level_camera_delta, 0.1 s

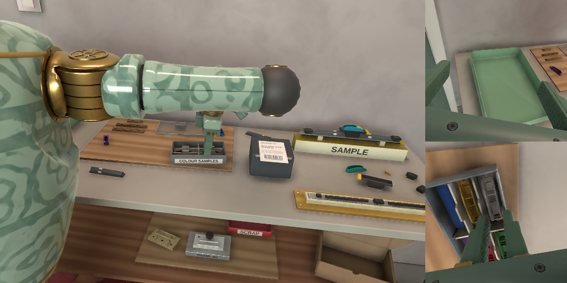R 5 467 789, -8 100 0, 6 0 -100, 19. L -791 188 740, 42 41 81, 87 6 -49, 110. Base. Camera 522, 2 49 87, 100 -4 0

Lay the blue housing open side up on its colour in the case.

R501490504500503499500 L500500500 B500500500
